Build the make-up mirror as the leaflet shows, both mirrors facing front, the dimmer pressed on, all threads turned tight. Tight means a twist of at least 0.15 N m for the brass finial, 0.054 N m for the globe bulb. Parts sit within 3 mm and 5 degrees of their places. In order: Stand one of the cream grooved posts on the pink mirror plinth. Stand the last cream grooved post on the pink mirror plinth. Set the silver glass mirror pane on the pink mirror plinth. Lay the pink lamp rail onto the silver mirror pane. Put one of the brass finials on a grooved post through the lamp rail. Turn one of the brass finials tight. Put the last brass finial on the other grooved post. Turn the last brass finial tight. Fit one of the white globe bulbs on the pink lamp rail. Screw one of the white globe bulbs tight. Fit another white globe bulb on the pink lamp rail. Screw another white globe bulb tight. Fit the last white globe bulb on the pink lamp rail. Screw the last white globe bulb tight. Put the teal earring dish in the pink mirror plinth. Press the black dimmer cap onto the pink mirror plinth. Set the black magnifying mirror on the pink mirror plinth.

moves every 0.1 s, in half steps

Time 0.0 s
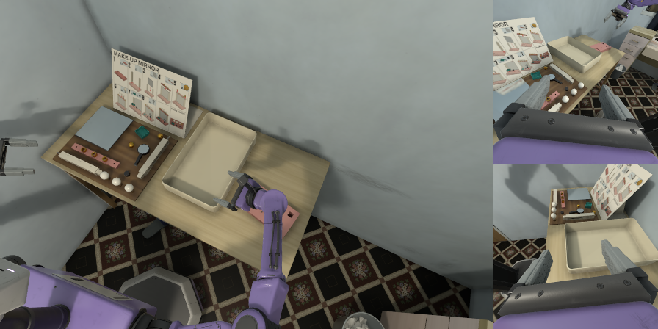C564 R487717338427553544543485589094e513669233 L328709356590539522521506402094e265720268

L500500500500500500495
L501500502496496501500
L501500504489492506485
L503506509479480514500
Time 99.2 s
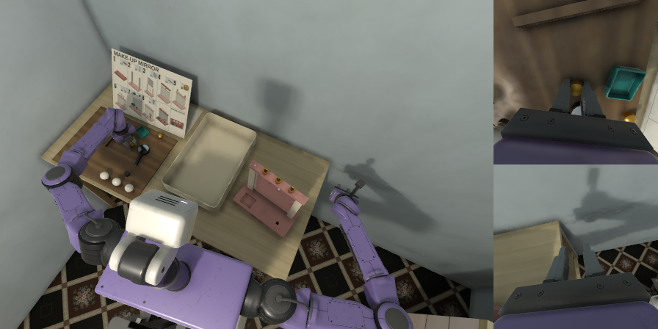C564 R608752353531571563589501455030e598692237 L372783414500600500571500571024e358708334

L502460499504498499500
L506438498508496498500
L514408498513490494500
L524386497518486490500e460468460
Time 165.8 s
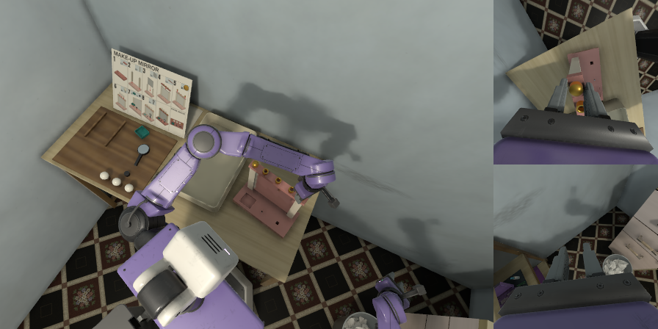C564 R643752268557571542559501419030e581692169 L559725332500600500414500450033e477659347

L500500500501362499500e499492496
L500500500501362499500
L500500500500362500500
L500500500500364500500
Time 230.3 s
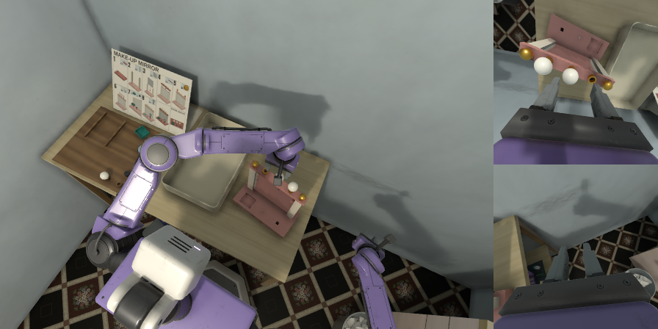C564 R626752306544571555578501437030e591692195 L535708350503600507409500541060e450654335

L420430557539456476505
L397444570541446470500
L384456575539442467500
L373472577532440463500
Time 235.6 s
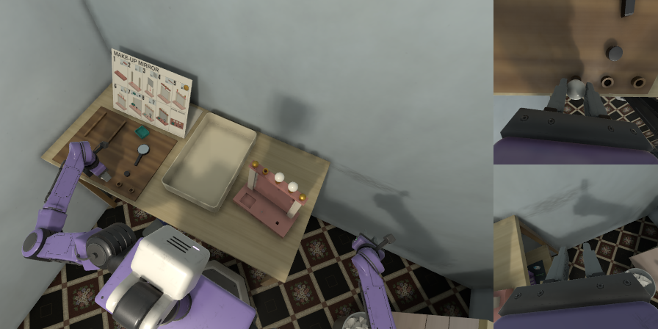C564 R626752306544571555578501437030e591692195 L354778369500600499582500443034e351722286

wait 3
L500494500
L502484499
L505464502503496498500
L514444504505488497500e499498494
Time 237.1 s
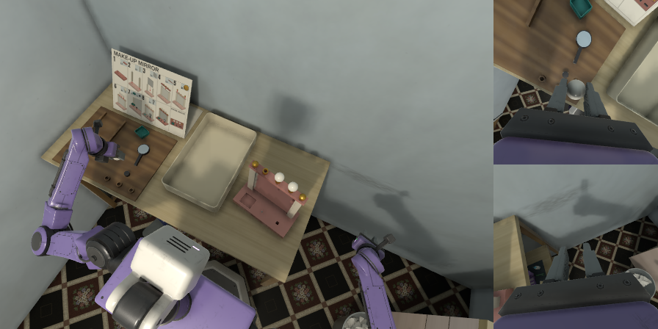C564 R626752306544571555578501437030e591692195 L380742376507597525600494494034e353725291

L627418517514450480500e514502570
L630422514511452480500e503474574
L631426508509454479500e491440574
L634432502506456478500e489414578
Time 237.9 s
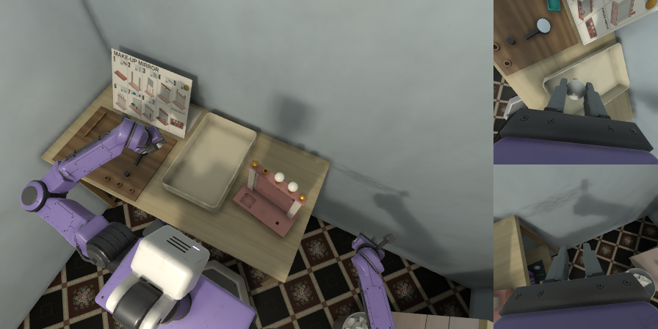C564 R626752306544571555578500437030e591692195 L429716378510591540581469549034e354699318

L645448484496458477500
L646452482494458478500e579346570
L647456479491458480500
L648462478489458481500
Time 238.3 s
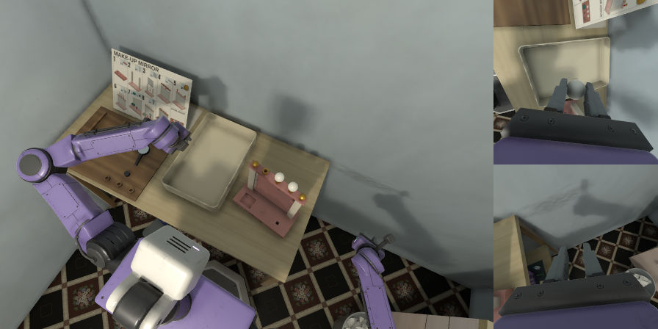C564 R626752306544571555578501437030e591692195 L451708375510591540564463567034e366670331

L649466475487456482500
L648470473487454482500
L651474470483454482500
L650480468481452483500
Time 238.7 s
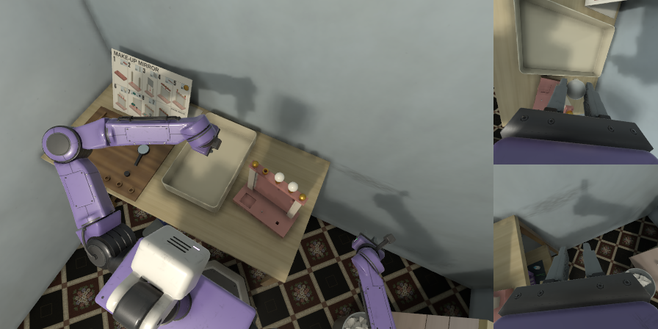C564 R626752306544571555578501437030e591692195 L477702371508593536539464585034e389654339

L650488465478448485500
L648496462476442486500
L646510458471436489500
L641522457467432491500
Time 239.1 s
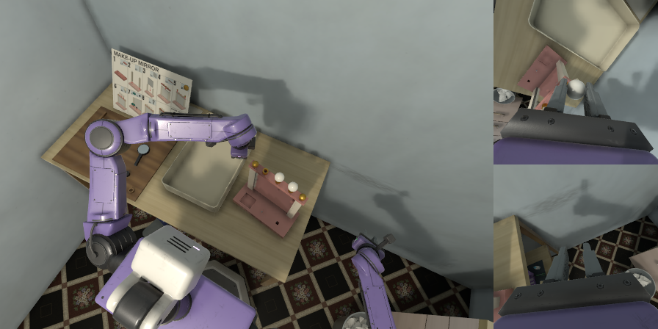C564 R626752306544571555578501437030e591692195 L505701363503597522500478597034e416650343

L627536460465432495500
L607544465468434495500
L579550473473446497500
L554546481478458498500
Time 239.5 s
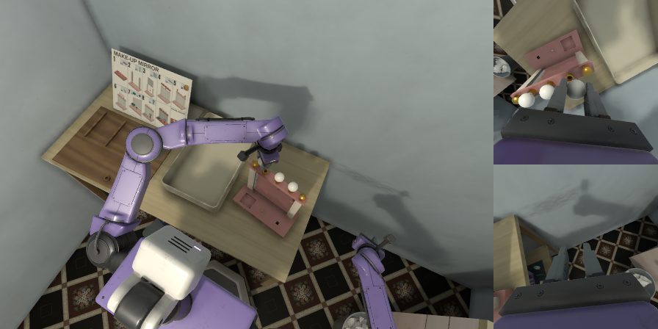C564 R626752306544571555578501437030e591692195 L523709357499600505463495593034e439656342

L529536490487476498500
L512526498493488499500
L504516500
L500510500
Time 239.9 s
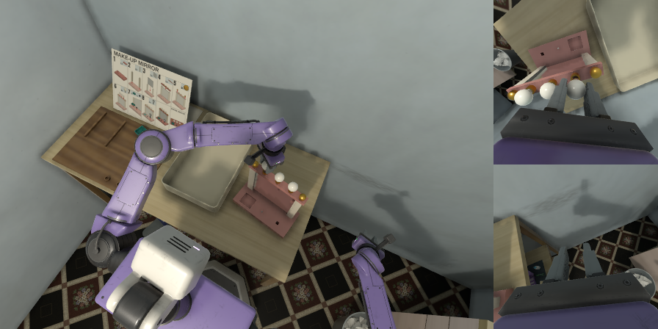C564 R626752306544571555578501437030e591692195 L525713356499600500456499590034e443660342

hold
hold
hold
L500500500500498500500
L500504500499490498500
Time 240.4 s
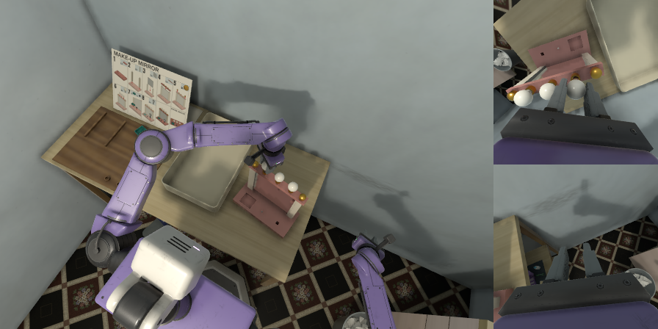C564 R626752306544571555578501437030e591692195 L525714356499600500456500590034e443660342

L502508499500482500500e501514506
L503514494500484500500e505562525
L501514497500484500500e506606535
L499512503499484498500e502600531
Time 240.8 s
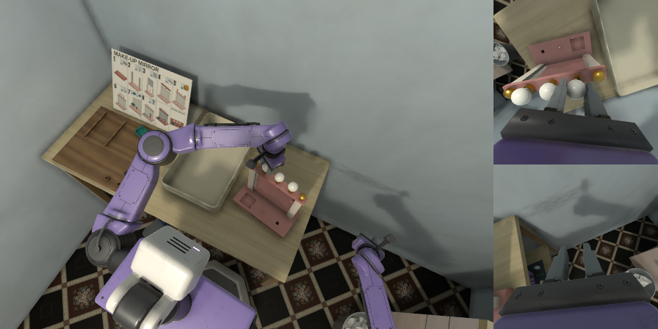C564 R626752305544571555578501437030e591692195 L526715355499600500448500585034e443669346

L498512508501484497500e501564518
L499500498500502500500e499492498
hold
L502490495
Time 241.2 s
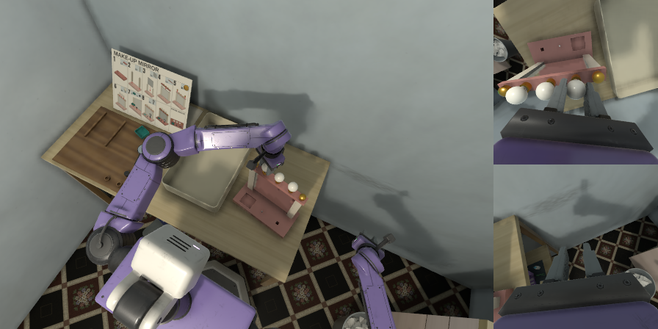C564 R626752306544571555578501437030e591692195 L526716356500600500446500584034e443673347

hold
hold
hold
L498498501
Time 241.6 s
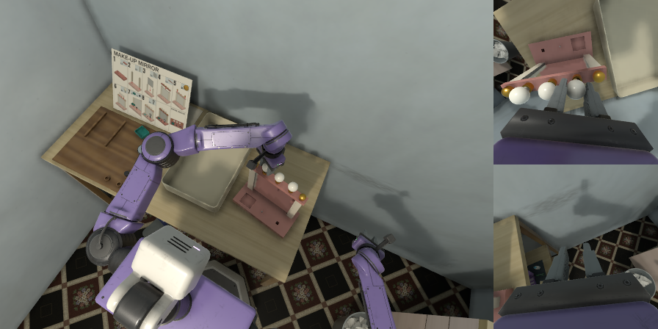C564 R626752306544571555578501437030e591692195 L526716356500600500446500584034e443673347

L498496501
L499496503
L498498505
hold
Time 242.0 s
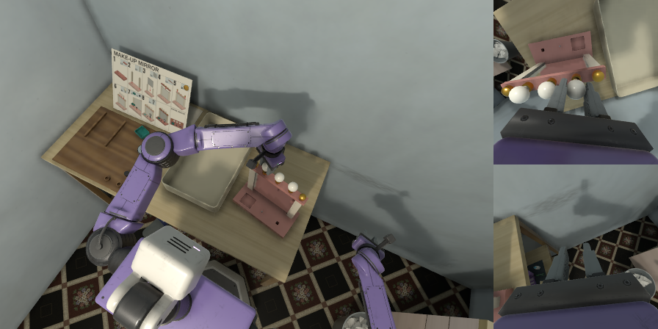C564 R626752306544571555578501437030e591692195 L526715356500600500446500584034e443672347

hold
hold
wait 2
L499504498502500499500
L499508498
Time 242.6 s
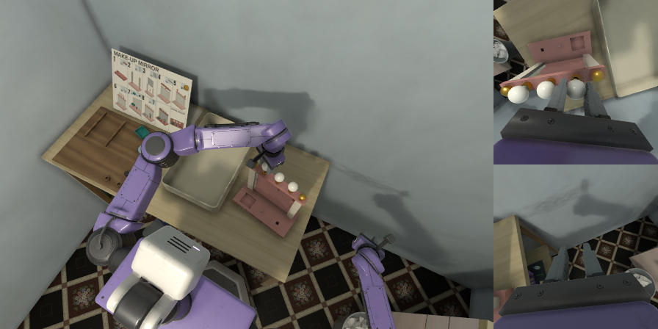C564 R626752306544571555578501437030e591692195 L526715356500600500446500584034e443672347

L499510498
L500510500
L500510500
L500508500
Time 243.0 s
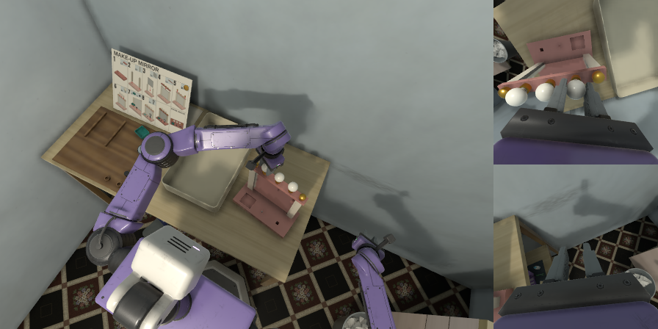C564 R626752306544571555578501437030e591692195 L526717356500600500446500584034e443674347

hold
hold
L500504500500546500500
L500504500500590500500
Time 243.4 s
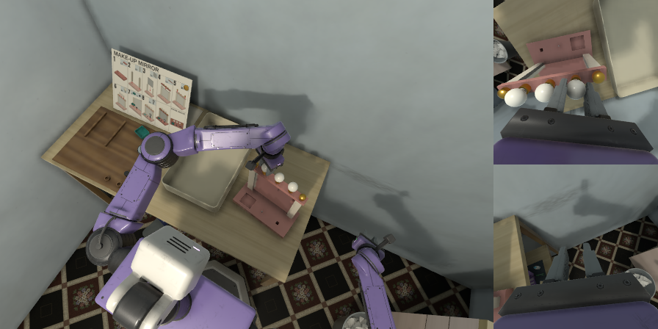C564 R626752306544571555578501437030e591692195 L526717356500600501451500587034e443673347

L500504500500624500500
L500504500500632500500
L500504500501634502500
L500504500501634502500
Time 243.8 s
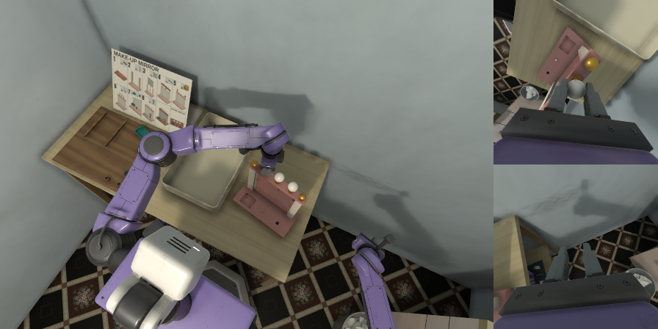C564 R626752306544571555578501437030e591692195 L526717356501600500525500597034e442671347

L500504500501634502500
L500504500501634502500
L500504500501636502500
L500504500500636500500
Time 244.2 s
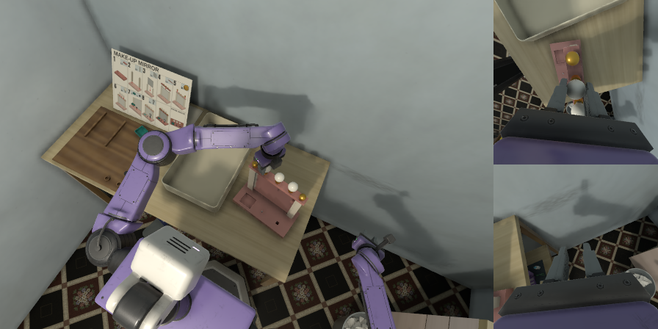C564 R626752306544571555578501437030e591692195 L526718356500600501587499549034e442669346

L500504500500636500500
L500504500500634500500
L500504500501634502500
L501504502501634502500
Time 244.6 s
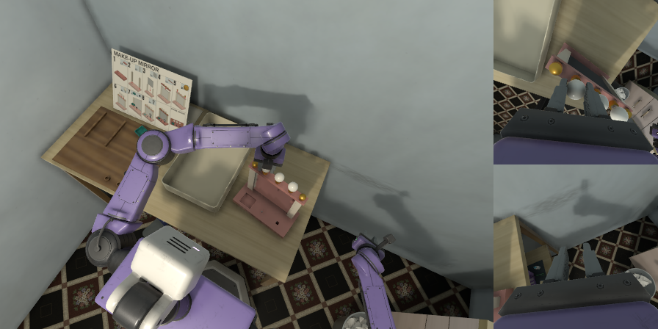C564 R626752306544571555578501437030e591692195 L526718356501600500596499471034e442667346

L501504502501634502500
L500504500500634500500
L500504500500634500500
L500504500500634500500
